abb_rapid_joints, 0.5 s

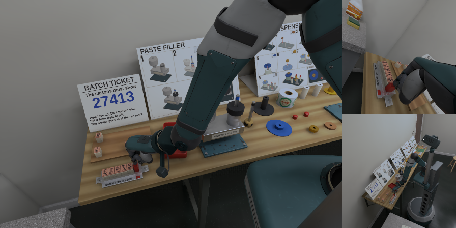R joints -71 34 128 -37 6, 214 511 57, 4 30 -95, 38 88 29, 0, tips 21 44 80, 18 46 124, 6 44 75. Torso joints 684. Camera -148 335 576, 75 10 -66, 6 -100 -7
MoveAbsJ [-71.3,34.0,128.4,-36.5,5.9], vmax, fine, tool0;
g_MoveTo 0.0;
Set_thumb [21.2,43.6,80.4];
Set_index [17.7,45.5,123.7];
Set_middle [5.9,43.7,74.6];
Set_torso [684.2];

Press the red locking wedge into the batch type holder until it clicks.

MoveAbsJ [-71.3,36.6,127.7,-38.3,5.9], vmax, fine, tool0;
Set_thumb [21.5,44.5,80.5];
Set_index [17.3,48.0,124.2];
Set_middle [5.9,43.7,74.5];
